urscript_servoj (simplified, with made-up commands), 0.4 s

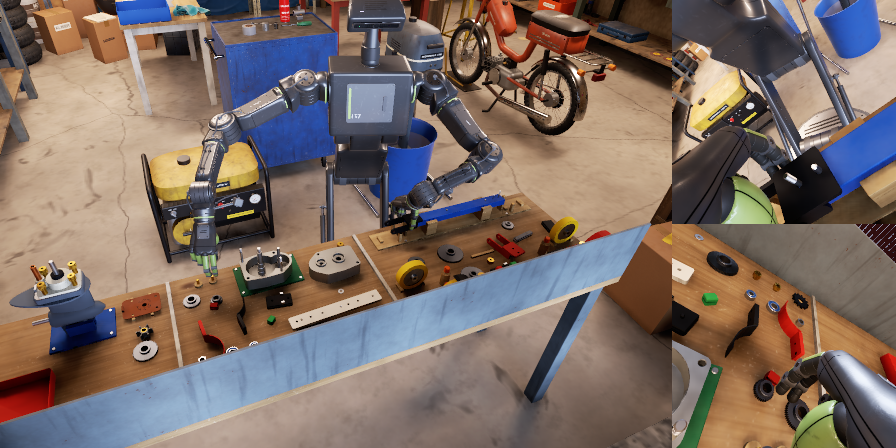R joints 58 62 -63 62 82 -44 -7, 579 -502 90, 0 1 -100, 100 4 0, 52, tips 15 14 124, 23 80 125, 6 80 125, -10 40 66, -22 39 60. L joints 59 32 -74 92 100 -98 -101, 353 119 68, -2 1 -100, 94 34 -1, 50, tips 16 -13 125, 24 -77 126, 6 -77 125, -10 -43 56, -22 -41 51. Torso joints 441. Base. Camera 1603 -187 1089, -77 4 -64, 4 100 1
right: servoj([1.0065, 1.0782, -1.1082, 1.0830, 1.4390, -0.7675, -0.1142])
right: rq_move(118)
right: set_thumb([0.015, 0.014, 0.124])
right: set_index([0.023, 0.080, 0.125])
right: set_middle([0.006, 0.080, 0.125])
right: set_ring([-0.010, 0.040, 0.066])
right: set_little([-0.022, 0.039, 0.060])
left: servoj([1.0221, 0.5656, -1.2989, 1.6072, 1.7491, -1.7099, -1.7715])
left: rq_move(123)
left: set_thumb([0.016, -0.013, 0.125])
left: set_index([0.024, -0.077, 0.126])
left: set_middle([0.006, -0.077, 0.125])
left: set_ring([-0.010, -0.043, 0.056])
left: set_little([-0.022, -0.041, 0.051])
set_torso([0.441])
set_base([0.000, 0.000, 0.0000])

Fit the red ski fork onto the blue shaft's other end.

right: servoj([1.0316, 1.0852, -1.1546, 1.0860, 1.4581, -0.7525, -0.1090])
right: rq_move(117)
right: set_thumb([0.015, 0.013, 0.124])
right: set_little([-0.021, 0.039, 0.060])
left: servoj([1.0843, 0.6371, -1.2664, 1.6809, 1.8385, -1.7101, -1.6618])
left: rq_move(80)
left: set_thumb([0.015, -0.006, 0.125])
left: set_index([0.024, -0.088, 0.126])
left: set_middle([0.006, -0.088, 0.125])
left: set_ring([-0.010, -0.041, 0.061])
left: set_little([-0.021, -0.040, 0.056])
